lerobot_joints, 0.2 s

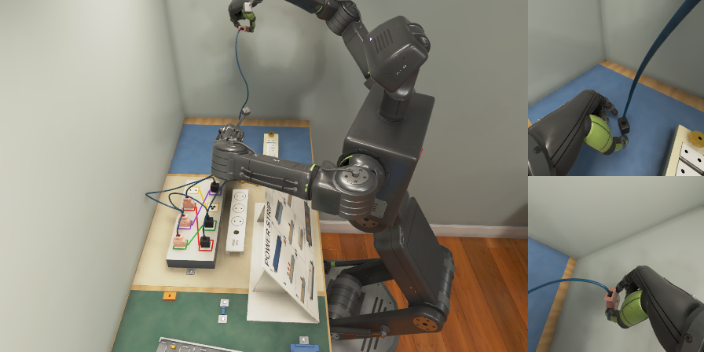R joints 120 36 -84 76 68 -98 25, 576 -276 1258, 2 -38 -93, 100 1 1, 17, tips 14 24 124, 15 67 125, 7 45 63, -10 44 56, -23 42 50. L joints 86 3 -116 68 69 -22 88, 557 -151 853, -17 -54 -83, -98 20 8, 28, tips 15 -17 124, 15 -76 126, 6 -43 75, -10 -40 66, -21 -39 59. Torso joints 413. Base. Camera -23 814 1768, 31 -65 -70, -90 -44 1
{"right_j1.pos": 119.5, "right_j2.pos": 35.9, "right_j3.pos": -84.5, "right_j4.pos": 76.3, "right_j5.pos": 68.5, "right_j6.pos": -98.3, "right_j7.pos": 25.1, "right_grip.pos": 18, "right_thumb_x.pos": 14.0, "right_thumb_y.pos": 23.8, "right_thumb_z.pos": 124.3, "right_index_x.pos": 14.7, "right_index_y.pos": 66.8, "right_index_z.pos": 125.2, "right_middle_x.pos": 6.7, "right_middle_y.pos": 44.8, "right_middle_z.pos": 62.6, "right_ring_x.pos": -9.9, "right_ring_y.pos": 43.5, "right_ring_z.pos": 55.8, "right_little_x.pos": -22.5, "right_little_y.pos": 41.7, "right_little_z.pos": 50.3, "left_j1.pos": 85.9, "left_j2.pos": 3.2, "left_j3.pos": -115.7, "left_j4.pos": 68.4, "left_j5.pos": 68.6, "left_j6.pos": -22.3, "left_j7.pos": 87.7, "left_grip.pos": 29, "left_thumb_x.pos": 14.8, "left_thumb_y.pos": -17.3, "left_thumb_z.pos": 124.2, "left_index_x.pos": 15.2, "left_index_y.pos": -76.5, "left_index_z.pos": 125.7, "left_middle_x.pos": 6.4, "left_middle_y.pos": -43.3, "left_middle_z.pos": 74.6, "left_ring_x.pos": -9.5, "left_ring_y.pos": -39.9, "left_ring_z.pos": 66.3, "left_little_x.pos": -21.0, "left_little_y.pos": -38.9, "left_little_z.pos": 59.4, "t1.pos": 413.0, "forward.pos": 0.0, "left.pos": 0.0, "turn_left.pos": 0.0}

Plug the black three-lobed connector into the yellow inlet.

{"right_j1.pos": 119.7, "right_j2.pos": 35.7, "right_j3.pos": -84.4, "right_j4.pos": 75.9, "right_j5.pos": 68.6, "right_j6.pos": -98.5, "right_j7.pos": 24.9, "right_grip.pos": 2, "right_thumb_x.pos": 15.9, "right_thumb_y.pos": 45.4, "right_thumb_z.pos": 118.7, "right_index_x.pos": 18.2, "right_index_y.pos": 46.3, "right_index_z.pos": 118.7, "right_middle_x.pos": 6.6, "right_middle_y.pos": 44.8, "right_middle_z.pos": 62.7, "right_ring_x.pos": -10.0, "right_ring_y.pos": 43.5, "right_ring_z.pos": 55.9, "right_little_x.pos": -22.2, "right_little_y.pos": 41.7, "right_little_z.pos": 50.2, "left_j1.pos": 84.7, "left_j2.pos": 2.3, "left_j3.pos": -115.4, "left_j4.pos": 67.6, "left_j5.pos": 66.9, "left_j6.pos": -22.6, "left_j7.pos": 88.7, "left_grip.pos": 29, "left_thumb_x.pos": 15.0, "left_thumb_y.pos": -16.6, "left_thumb_z.pos": 124.2, "left_index_x.pos": 15.2, "left_index_y.pos": -76.5, "left_index_z.pos": 125.6, "left_middle_x.pos": 6.4, "left_middle_y.pos": -43.4, "left_middle_z.pos": 75.0, "left_ring_x.pos": -9.5, "left_ring_y.pos": -39.9, "left_ring_z.pos": 66.5, "left_little_x.pos": -20.8, "left_little_y.pos": -38.9, "left_little_z.pos": 59.4, "t1.pos": 410.0, "forward.pos": 0.1, "left.pos": 0.0, "turn_left.pos": 0.0}
